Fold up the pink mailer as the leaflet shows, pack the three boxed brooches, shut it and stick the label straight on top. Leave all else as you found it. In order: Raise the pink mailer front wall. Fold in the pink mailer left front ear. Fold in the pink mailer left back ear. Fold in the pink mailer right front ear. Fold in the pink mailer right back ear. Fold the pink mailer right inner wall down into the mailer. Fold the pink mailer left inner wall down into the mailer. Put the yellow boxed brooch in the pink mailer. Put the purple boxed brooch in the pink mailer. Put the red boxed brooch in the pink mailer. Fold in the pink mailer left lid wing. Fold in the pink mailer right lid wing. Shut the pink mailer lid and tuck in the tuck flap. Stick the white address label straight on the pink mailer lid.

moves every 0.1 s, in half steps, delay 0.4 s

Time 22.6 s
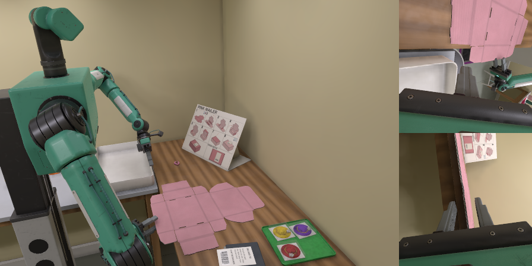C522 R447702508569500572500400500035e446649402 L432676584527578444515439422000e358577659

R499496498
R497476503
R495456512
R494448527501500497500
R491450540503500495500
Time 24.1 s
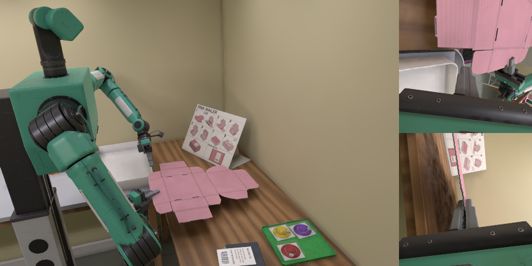C522 R447679531570497572496400499003e450652414 L432678584526578443515439422000e361578659

L499438469
L505444461498502501500
R500498500 L507452454495502506500
L509458447491500511500
L510472443490500514500
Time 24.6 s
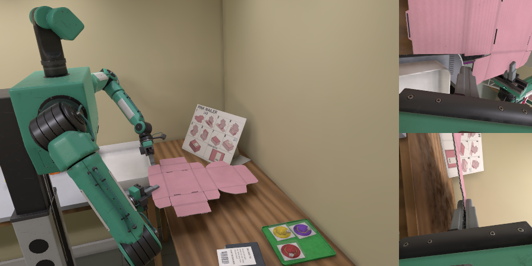C522 R446677534570496571495400499003e449652416 L435676578526578443515439422000e365579659

L512486438489502512500
L514504437487500512500e573518492
L514522443488500514500
L513534454488500514500
L510540464488500514500
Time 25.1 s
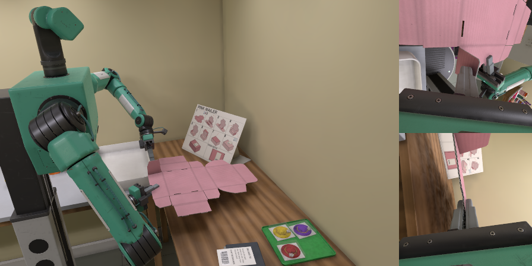C522 R446676534570496572496400498003e450652417 L438665566520577439519436425000e371579659

L504526480490500509500
L500502494497500503510
L497470509501502502507
L498444521499504504510
L508426533497506505500
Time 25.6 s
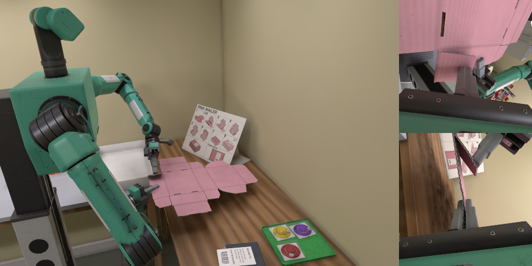C522 R446676534570496572496400499003e450652417 L442672552509570430528430434000e389588655

L521426542496510508526
L549452556497514509500e507480502
L574484569495516510521e539498492
L588502575495516510500e559508486
L591508577495514512520
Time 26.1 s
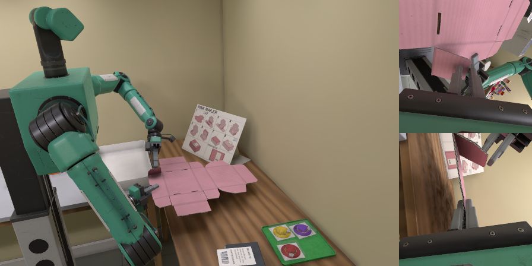C522 R446676534570496572496400499003e450652417 L442662557506569428528430435013e383583657

L591508577495514512500
L588512573495516512521
L587514572495516510500e594524459
L585518564497514509517e600522450
L565536541497514511500
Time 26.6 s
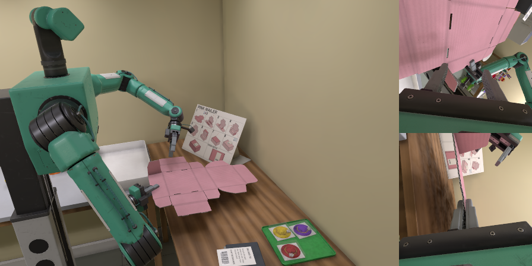C522 R446676534570496572496400499003e450652417 L462657576489565425526429434073e393583655

L542550514499514509500
L519538500499508504500
hold
hold
hold
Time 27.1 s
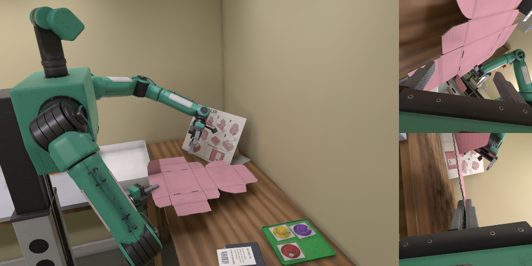C522 R446676534570496572496400499003e450652417 L484661594471558424525428435110e416590644

L502514485503500501500
L506528471
L507530462
L509524460
L509522460e520514477
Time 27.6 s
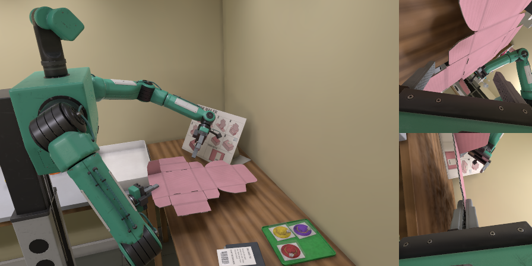C522 R446676534570496572496400499003e450652417 L487667594468557425524428435110e422594639

L507518462e521510479
L504510478
hold
L499498498
L499496498500498500460
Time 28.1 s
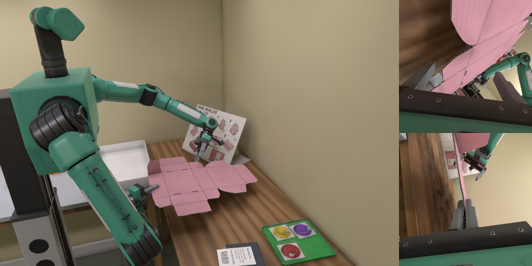C522 R446676534570496572496400499003e450652417 L489674586467557425524428434110e426598634

L497498499500498500460
L497498499500500500460
L499498496500500500460
L499496496500500500460
L499496496500500500460
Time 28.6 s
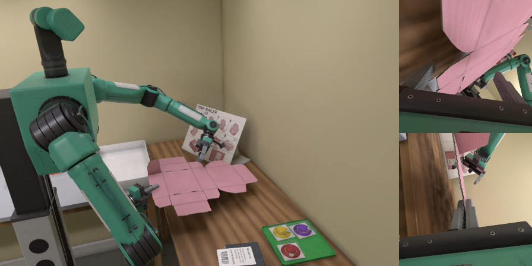C522 R446676534570496572496400499003e450653417 L490675583467557425525428435106e427599633

L499498496500500500473
hold
hold
hold
R499492498495502516500e507492496 L497490497513502494500
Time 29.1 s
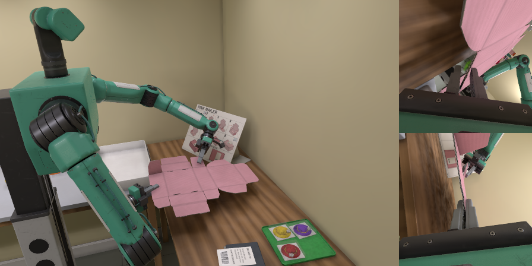C522 R446676534570496571496400498003e449653417 L490675583467557425525428435007e427599633

R499486498488502537500e509488489 L496484495523502487500
R499492498486500544500e510490486 L494488494529502479500
R499506498488500541500e510492491 L491500492533500471500
R502512499488500541500 L489506493534498467500
R504514501486500544500 L489508493531496465500
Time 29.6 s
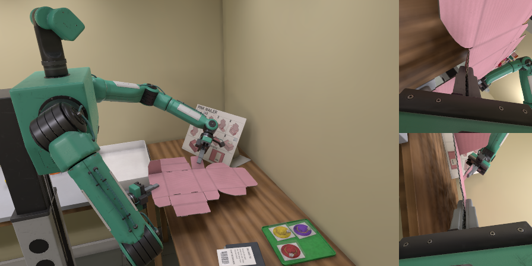C522 R446675535570504571505400501003e450652416 L490674582469563428523432431002e426597634

R506516500486502544500 L487508493531496465500
R506516500486502544500e526484504 L487508491532494467500
R508518500486502544500e535478506 L484512490530492468500
R511520501486502544500 L484514490529492466500
R511520501488500541500 L482514491528492468500
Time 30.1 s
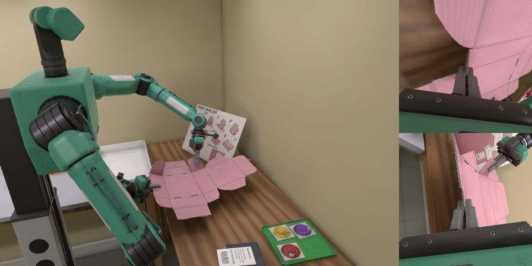C522 R447677535560539569543411512003e453649413 L488676581493587451509452413002e419585643

R511518501486500538500 L480514489525492471500
R511520503486502538500 L479518488524490470500e486544502
R514522504487502540500 L480522489525488467500e477574501
R516522505487500540500 L480524489525486467500
R516522505487500540500 L482524489524484468500
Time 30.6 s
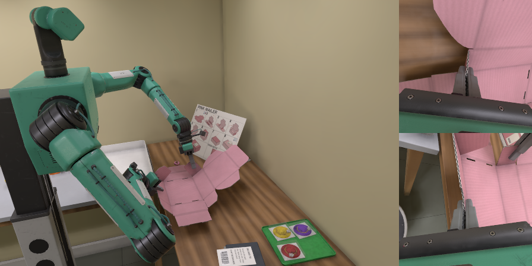C522 R449682535538567563575438521003e460644414 L485680579527594479507476403002e416577646

R518526503487500540500 L481524487521482466500
R516526504487500540500 L481526487521482466500
R514520504490500530500 L482522489519486465500e499570471
R510512505493500519500 L481518491514490464500e494560475
R505506503496500508500 L481512493514496462500e487556477
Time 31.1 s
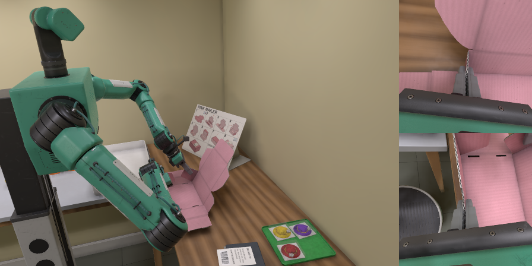C522 R452689536504585553594479527003e471636416 L480686576560579509520495402002e410599644

R503502501498500501500 L481508493512500465500e485550479
R501502502 L486508494507500477500e491534484
L491512497503500491500e497518490
L495510497
hold
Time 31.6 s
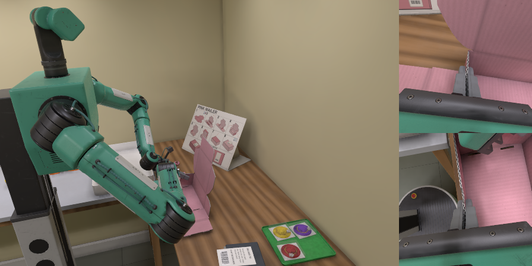C522 R454692536488586549596498527003e474632418 L477690575581555523528500404002e408613639

hold
L492512496501500504500
L490514495500500506500
L486516494499502509500
L484518495497502511500
L481520493498502513500
hold
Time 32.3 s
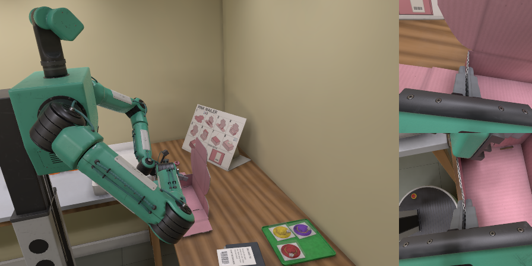C522 R454692536488586549596498527003e474633418 L476691574584548524528500404002e407617637

L484518495
hold
hold
R503502501497498499540
R503502501497498499540
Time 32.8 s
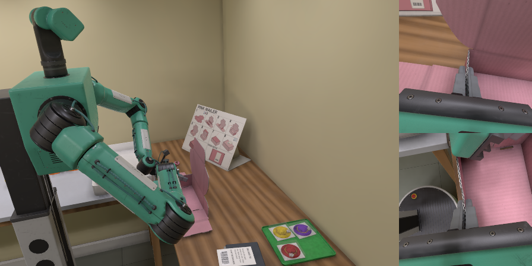C522 R454692536488586549596498527003e474633418 L475692574582551524528500404002e407617637

R503502501499500498540
R500500500499500498530
hold
hold
R503500489494490495500 L494514502501498504500
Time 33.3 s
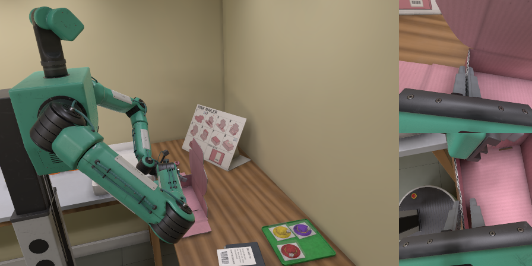C522 R454692537488586549596498527028e474633419 L474692573582552523527500404002e407617637

R508500472488474489500e531464507 L494516502504498505500
R512500459480460483500 L494518502
R515500447476450478500
R514500443473446475500 L494518502501498504500
R516500443471444475500
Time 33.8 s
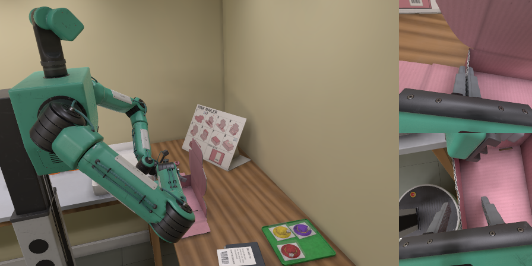C522 R454692536488588547595497530058e475632419 L474692573582553523527500404002e407617637

R516498443471444475500
R516500443474444477500
R514500450476444478500
R512500463480442483500
R511500480486440488500
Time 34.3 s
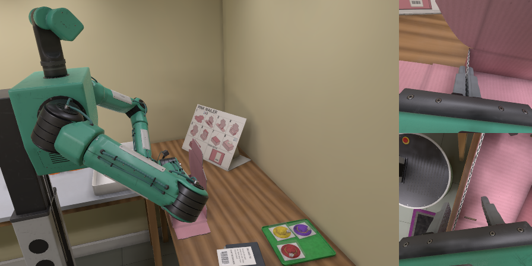C522 R458693522492597521570490571058e485618423 L474692573582553524527501404002e407617637

R511498495494436494500
R512498505497434497500e516462526
R516500510496434495500
R521500521500450487500 L494518502501500504500
R530498535509478481500
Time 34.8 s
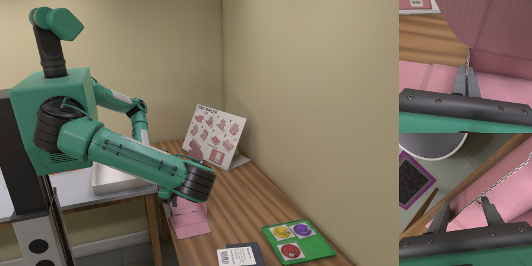C522 R462693511505600501515498599058e492606430 L474692573582553524527501404002e407617637

R533494544518510484487
R529492546527536492500
R517494543532550501476
R501496537531554513500
R487498531527554525495
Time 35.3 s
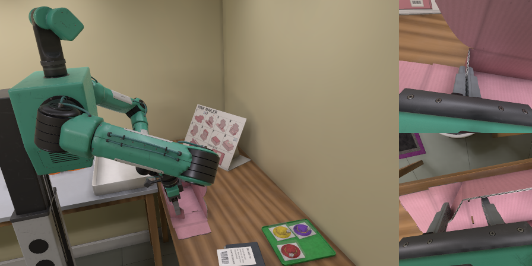C522 R467693516513599505474498597058e494601436 L474692573582553524527501404002e408617637

R477500526521550533500
R469502522512546538500
R467502514504542541500
R473500508501530531500
R486500502500514513500
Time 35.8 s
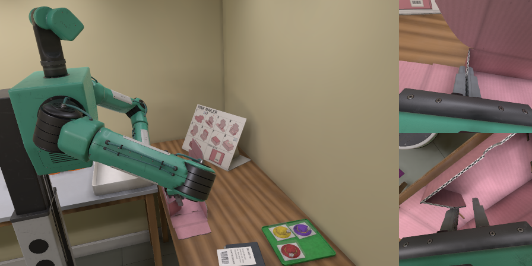C522 R470692527513596523518475595026e490611430 L474692573582553524527501404002e407617637

R499484498501504504500
R510458493503504503500
R522440476505510509503e512464459
R529436458508518519500
R539448436512528526504
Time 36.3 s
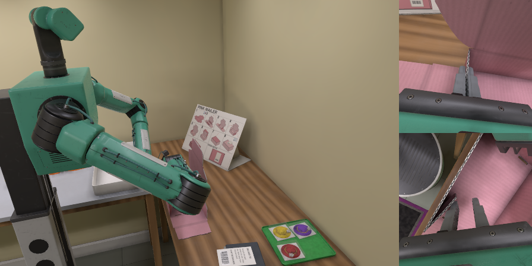C522 R464692531494596527554480582026e486618428 L474692573582553524527501404002e407617637

R542472412516534533500
R550492405519538536500
R561502412522542537500
R574510442520542538500
R590518481519540536500
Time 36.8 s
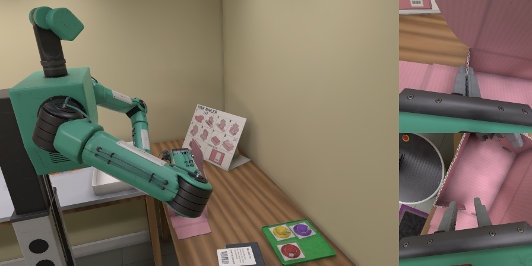C522 R470679522487593534567483572032e487610412 L474692573582553524527501404002e408617637

R593522509516534531500
R580520515514528525500e502528527
R552514513509518516500
R523506506504508507500
hold
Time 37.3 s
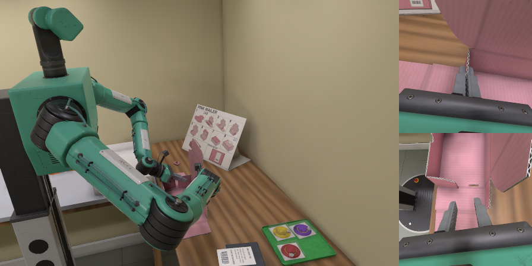C522 R489680504474577558592500540032e475610388 L474692573582553524527501404002e407617637

hold
hold
hold
hold
R499500503
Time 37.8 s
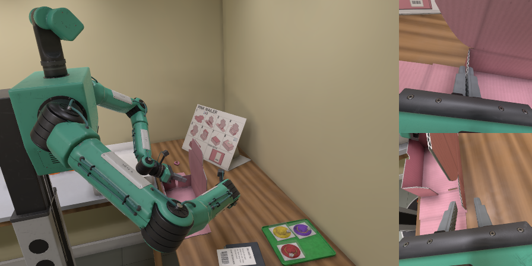C522 R502683506473569567596511527032e475615392 L474692573582553524527501404002e407617637

hold
R499498503
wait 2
R489520518
R478542536499502498500
R470552547501502496500
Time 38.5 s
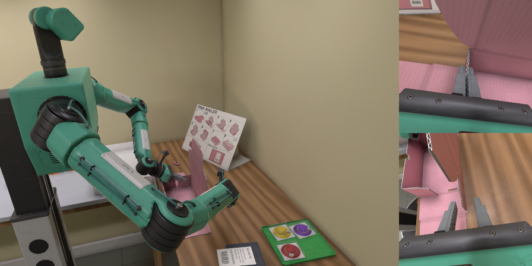C522 R502683507473569567596510527032e475615392 L474692573582553524527501404002e407617637

R474550544501506496500
R486536529497526497500
R498518513495548497500
R503504501495554497500e487500479
R502500499496552499500e471524482
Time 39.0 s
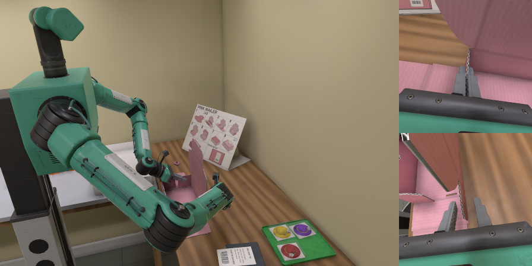C522 R497692514475569568596509526032e475619397 L474692573582553524527501404002e407617637

R500498500494554500500e448556487
R496498501491560499500
R494498502489564499500e412594514
R490498503488568502500
R488498502488570502500
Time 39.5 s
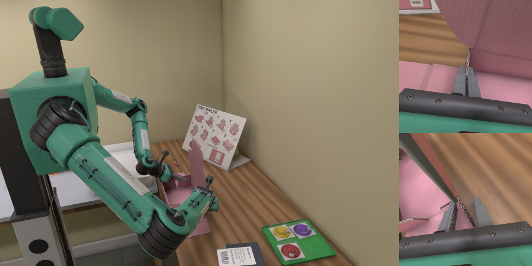C522 R497696517506573568598508484032e472623396 L474692573582553524527501404002e407617637

R486498502490570501500
R481496506492564500500
R467490516494550500500
R454486529494532502500
R447486537492518507500e484526564
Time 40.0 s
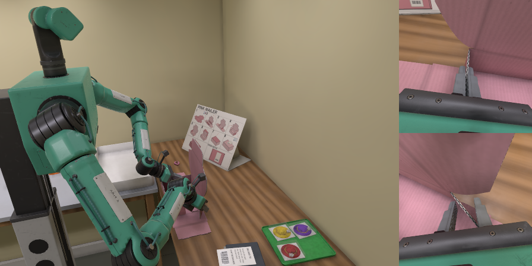C522 R494695517541579546571504430033e451645401 L474692573582553524527501404002e407617637

R446488544493506511500e497518564
R460492554493492513500e510510560
R478498563495480512500e522498552
R508500560501466504500e539486530
R523502547504462499500e542480508
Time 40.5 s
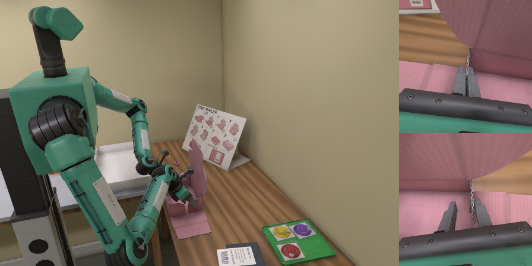C522 R483692525549583525543501410033e439659421 L474692573582553524527501404002e408617637

R517502522504476499500
R502492499503494501486
R484472476506500506500 L494516502
R473452454510502512478
R471442434512504517500
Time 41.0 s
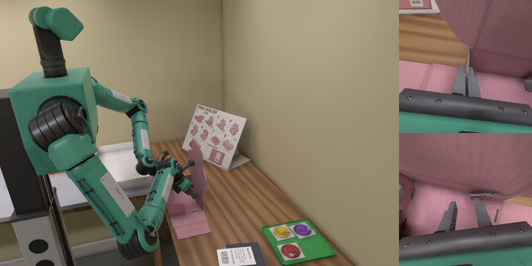C522 R483692538539585534563502422033e445657428 L474692573581553524527501404002e408617637

R482444420516504524500
R505464402521506533500
R528480387528508542500
R537488382531510545500
R539496381528510544500 L494516502499500503500
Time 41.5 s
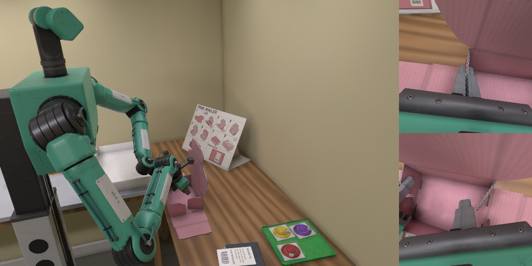C522 R478682527531586541561515422000e445655418 L474692573581553524527501404002e407617637

R537512384527508540500 L493512504492500500500
R533528389523506535500 L494510506485500498500
R525544404518506526500 L492508509483500499500
R517558432512504519500 L492510509485500498500
R503564476505502511500 L494510508487498498500e490496507
